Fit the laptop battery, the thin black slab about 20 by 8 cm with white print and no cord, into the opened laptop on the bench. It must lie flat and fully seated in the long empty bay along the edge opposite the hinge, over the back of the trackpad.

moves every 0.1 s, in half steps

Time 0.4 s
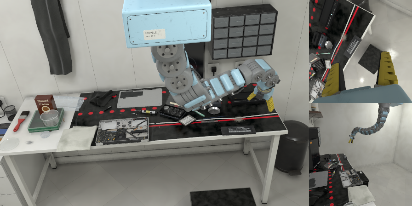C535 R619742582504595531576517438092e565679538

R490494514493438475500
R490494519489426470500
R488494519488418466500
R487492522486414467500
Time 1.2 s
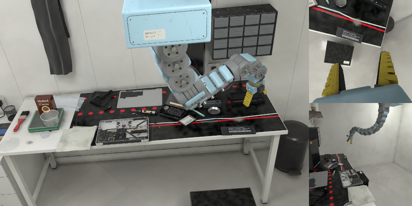C535 R614739589515596524579474555092e555680547

R488492521479412471500
R487492522477412472500
R488492519475414473500
R488492521476414475500
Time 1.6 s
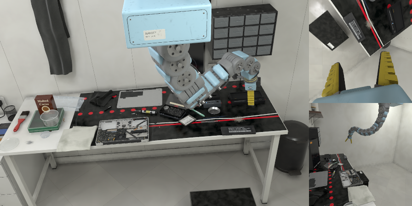C535 R612737594521596519521477595092e551681551

R490492520474412475500e483498517
R490490520472412476500
R490490520470414477500
R490492519469414479500
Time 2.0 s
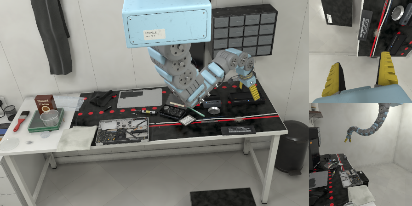C535 R609735598527595515455499589092e547682554

R488492519469414479500
R488492519467414480500
R488494519465414480500
R490492519464414483500
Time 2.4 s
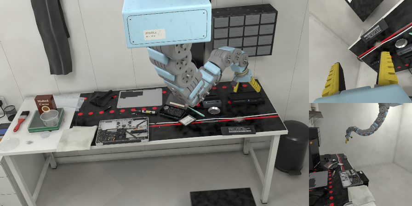C535 R607734602532594511415523547092e545682557

R488492519462414484500e485496518
R488492521462414484500
R487492522461416486500
R490490520459416487500
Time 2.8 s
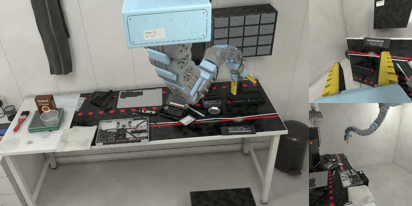C535 R604732607538592506413538469092e542682561

R490490520459416487500
R488492519457416488500
R488494519456418490500
R488492519457422492500
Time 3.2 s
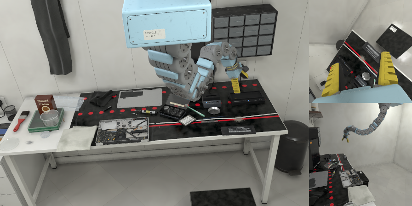C535 R602730611543590502447527419092e540681565

R489494517459428493500
R491496512464440494500
R493494511471452496500
R494494508482470498500
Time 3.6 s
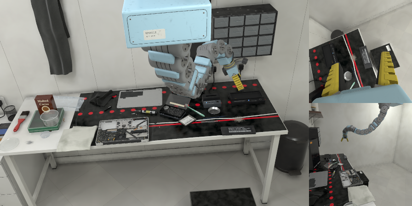C535 R600729614546589498494501400092e539681568

R499498503493488498500
R500500500
hold
hold
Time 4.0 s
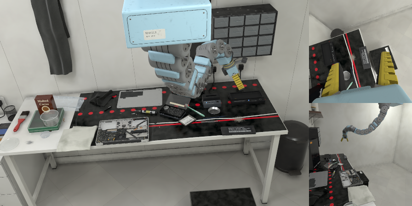C535 R600729614547588498497500400092e538680568

hold
hold
R500504500
R500512500e495510504
R500522500e495520504
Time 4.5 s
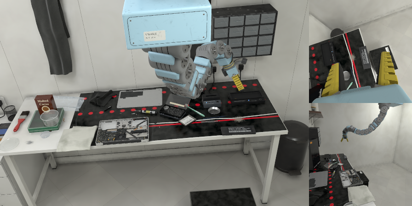C535 R600730615547588498497500400092e538681569

R502528499e498530501
R500534500e500536500
R500544500e499542498
R500552500e499544498
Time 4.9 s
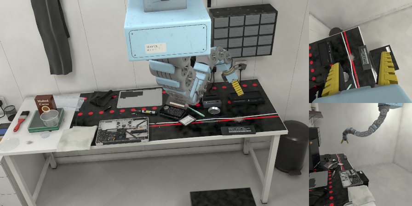C535 R600740614547588498497500400092e538689569

R500544500e499542498
R500540500e500540500
R500540500e500540500
R500538500e500540500
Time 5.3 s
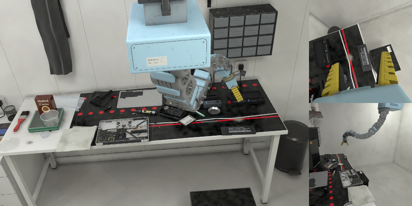C535 R600749614547588498497500400092e538698569

R500538500e500540500
R501540502e500540500
R500540500e500540500
R500540500e500540500
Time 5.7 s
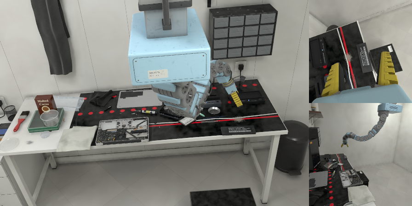C535 R600758615547588498497500400092e538707569

R500540500e500540500
R500538500e500540500
R500540500e500540500
R500540500e500540500
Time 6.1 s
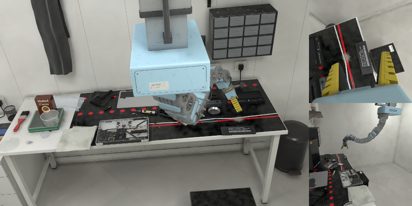C535 R600766614547588498497500400092e538716569

R500538500e500540500
R500540500e500540500
R500540500e500540500
R500538500e500540500
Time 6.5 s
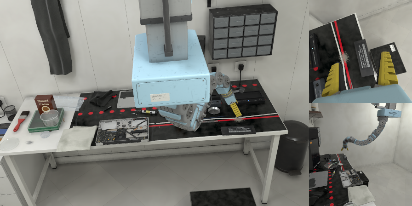C535 R600775615547588498497500400092e538725569

R500538500e500540500
R500540500e500540500
R500540500e500540500
R500538500e500540500
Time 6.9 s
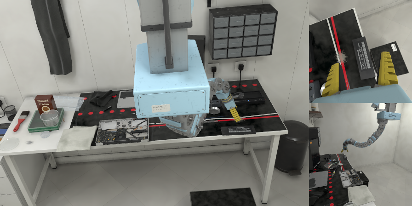C535 R600784614547588498497500400092e538734569

R500540500e500540500
R500540500e500540500
R500540500e500540500
R500540500e500540500
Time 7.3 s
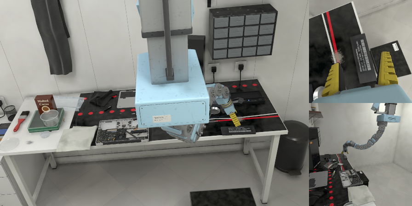C535 R600793614547588498497500400092e538742569

R500540500e500540500
R500536500e500538500
R500528500e501534502
R500518500e501526502
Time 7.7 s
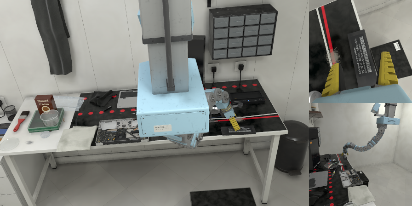C535 R600800614547588498497500400092e538751569

R500510500e500514500
hold
hold
hold
hold
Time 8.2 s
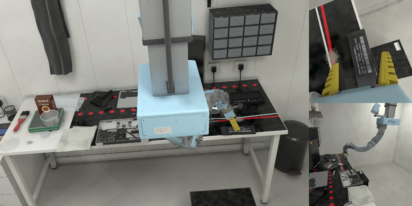C535 R600801614547588498497500400092e538752569

R515516499500500500489
R527532497
R528534496
R516532497501500502500
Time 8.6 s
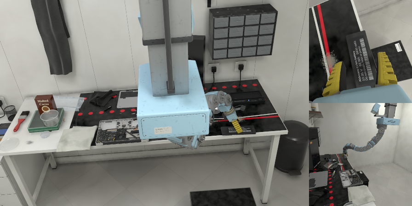C535 R604806614547588498497499400081e541753568

R510530499
R510528499502500499500
R506518498
R499510496
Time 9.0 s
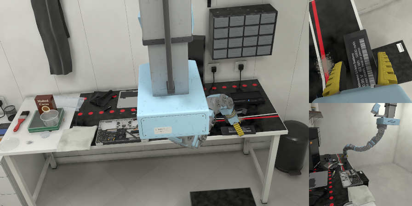C535 R606811614547588498496500400081e543754568

hold
hold
R500500500500500500471
hold
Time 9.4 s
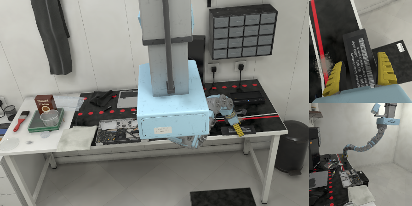C535 R606812614547588499496500400081e543755567

hold
hold
hold
hold
hold
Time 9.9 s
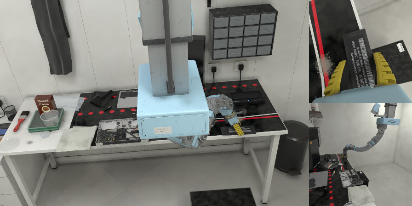C535 R606811614547588499496500400065e543755567

hold
R500478500
R498456501
R493440509
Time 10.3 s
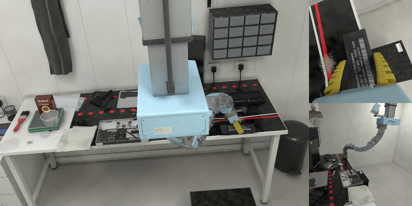C535 R605806613547588499497500400065e543754567

R481434519
R459450534
R438474547499498498500
R424486555499496498500
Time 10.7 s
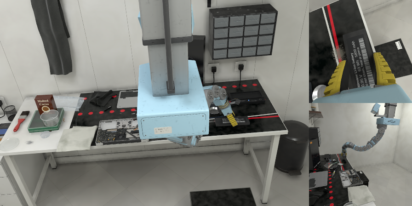C535 R595797621547588499498500400065e537749572

R416494557499496498500
R417496559
R417494559500498500500
R419490559502496499500
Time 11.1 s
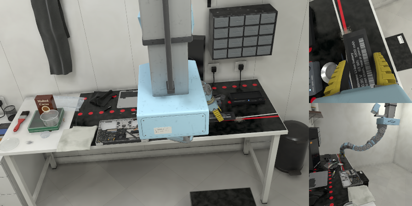C535 R579797632548587499499500400065e525745580

R418494557
R423496551499498498500
R431494550
R441494542502496499500
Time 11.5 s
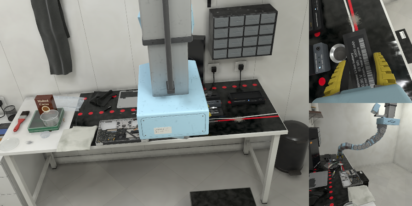C535 R560796645550587500501499400065e515739589

R454498531
R474496516
hold
hold
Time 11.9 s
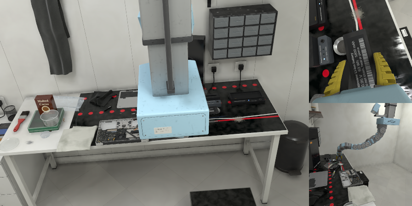C535 R555796648550587501502500400065e512736591

hold
R501498502
B500504500
B500511500
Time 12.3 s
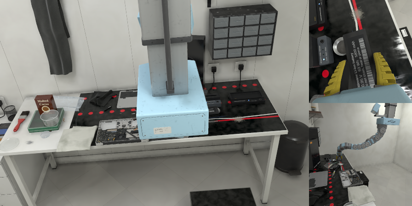C535 R555796648550587501502500400065e511736591

B500520500
B500528500
B500535500
B500541501
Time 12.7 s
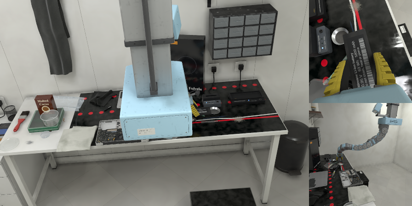C535 R542796647550587501502500400065e500736591

B500547501
B500553500
B500558500
B500563500
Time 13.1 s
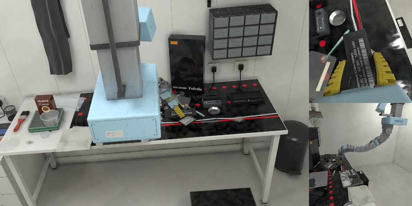C535 R517796647550587501502500400065e477736591

B500566501
B499568501
B500570501
B501571500
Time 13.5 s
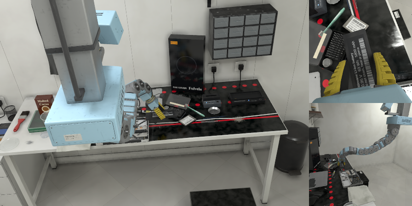C535 R486796647550587501503500400065e447736590

B500570500
B499568500
B500567501
B501564501
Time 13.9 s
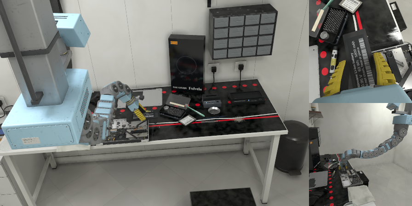C535 R456796646550587501503500400065e416737589

B500560500
B500555500
B500550500
B500544501
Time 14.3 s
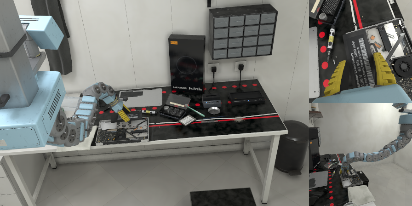C535 R434796646550587501503500400065e391737589

B500538501
B500530500
B500523500
B500515500
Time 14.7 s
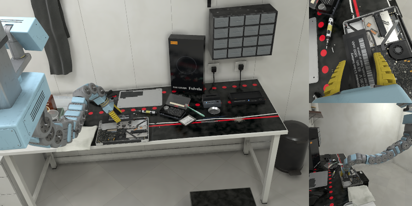C535 R420796646550587501503500400065e377737589

B500507500
hold
hold
hold
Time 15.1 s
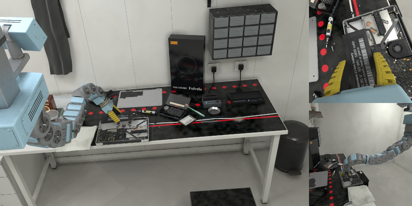C535 R419796645550587501503500400065e375736589

hold
hold
R502514499500500494500
R504528501502502487500
R502530499502502489500
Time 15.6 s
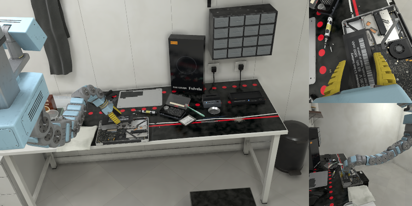C535 R420800645554584501502500400065e374738589

R499522503502500495500
R496522501
R494520500
R489512500
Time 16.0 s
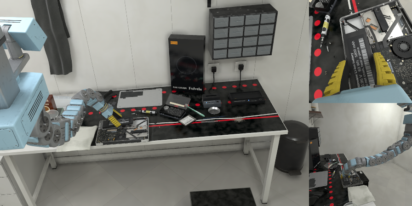C535 R419805645556583501502500400065e373740589

R488504502
R485502501
R484500502
R487500500
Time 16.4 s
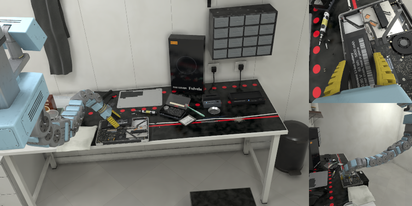C535 R416806645556583501502501400065e372740589

R494498500500500500511
R500498500
hold
hold
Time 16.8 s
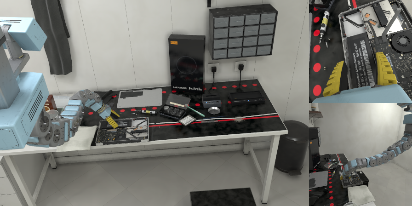C535 R415806645556583501502501400074e371740589

hold
hold
hold
hold
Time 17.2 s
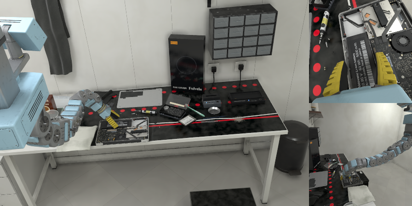C535 R415806645556583501502501400074e371740589

R508498499500500500486
R515496499500500500466
R519498500
R517500500
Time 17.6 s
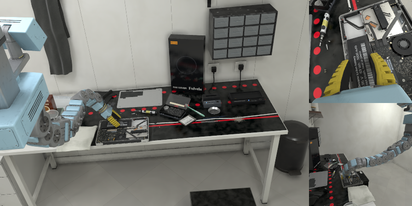C535 R418805645556583501501501400043e373740589

R511504500
R503508501
R499508503500496500500
R498508505500494500500
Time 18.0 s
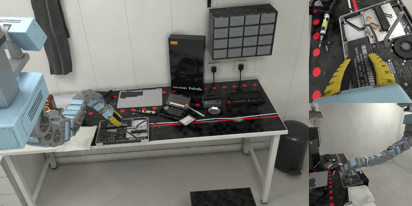C535 R419806646556583502502500400042e374740589

R499508504
R499508503500498500497
hold
hold
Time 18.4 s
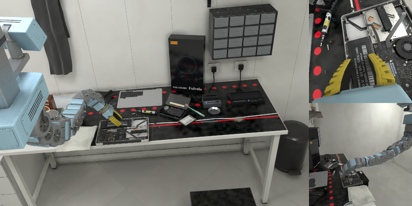C535 R419806646556583502504500400041e374739590

hold
hold
R497488497
R494468496500500500540
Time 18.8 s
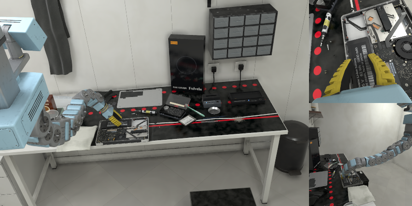C535 R419805646556583502504500400040e374740589

R489452493501502502540
R481446490501502502540
R474440486500502500531
R468442482498502501500
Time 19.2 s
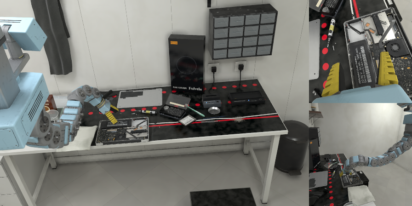C535 R415793644555583503504501400092e369740586

R471450485496502501500
R478460487496504501500
R487476494
hold
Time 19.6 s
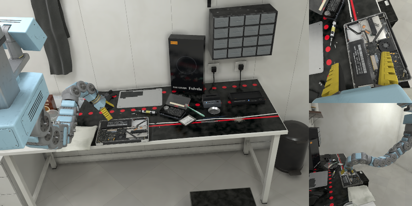C535 R410785641554584502502501400092e364738584

hold
hold
R500498500
hold
R501498502
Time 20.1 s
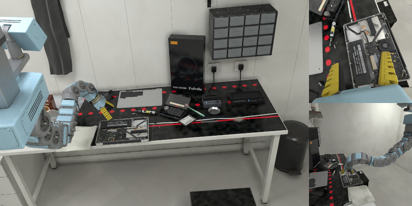C535 R411785641554584501502500400092e364738585

R501498502
hold
hold
hold
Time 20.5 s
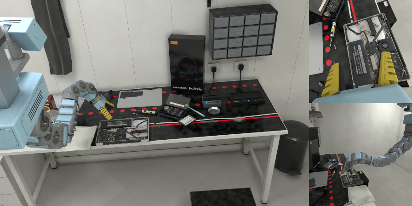C535 R411784641554584501502500400092e365737585

hold
hold
hold
hold
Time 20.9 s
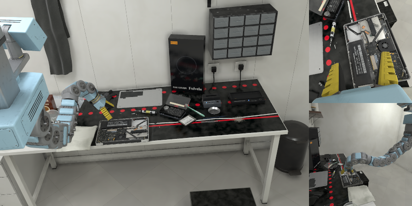C535 R411784641554584501502500400092e365737585

hold
hold
hold
hold
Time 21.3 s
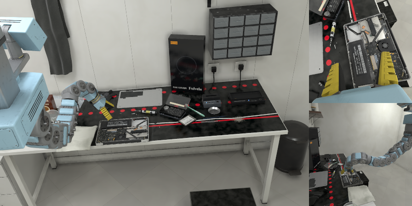C535 R411784641554584501502500400092e365737585

done
